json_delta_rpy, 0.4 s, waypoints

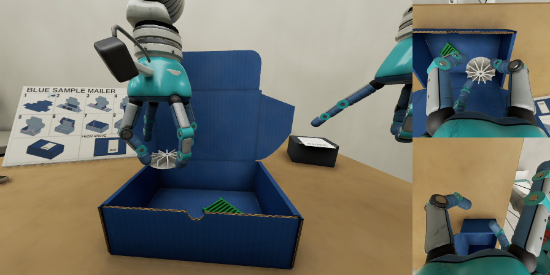R 359 -272 156, -1 0 -100, -65 76 1, 46, tips 0 -30 111, 97 0 108, 0 29 111, -97 0 108. L 375 63 132, 1 1 -100, -66 75 0, 48, tips 0 30 124, 42 0 123, 0 -31 127, -86 0 116. Base. Head 0 14. Camera 171 0 206, 97 0 -25, 0 -100 0

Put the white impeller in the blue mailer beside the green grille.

{"right": {"position": {"x": -0.1, "y": 0.3, "z": 0.1}, "grip": 0.37, "thumb": {"thumb_x": 0.0, "thumb_y": -0.7, "thumb_z": 0.2}, "index": {"index_x": 0.5, "index_y": 0.0, "index_z": -0.5}, "middle": {"middle_x": 0.0, "middle_y": 0.3, "middle_z": 0.1}, "ring": {"ring_x": -0.1, "ring_y": 0.0, "ring_z": -0.6}}, "left": {"position": {"x": -2.3, "y": -10.1, "z": -1.0}, "rotation": {"roll": 0.0, "pitch": -0.4, "yaw": -0.4}, "grip": 0.27, "thumb": {"thumb_x": 0.0, "thumb_y": -11.9, "thumb_z": -3.8}, "index": {"index_x": 0.1, "index_y": 0.0, "index_z": -0.1}, "middle": {"middle_x": 0.0, "middle_y": 15.5, "middle_z": -4.0}, "ring": {"ring_x": -0.3, "ring_y": 0.0, "ring_z": 0.6}}}
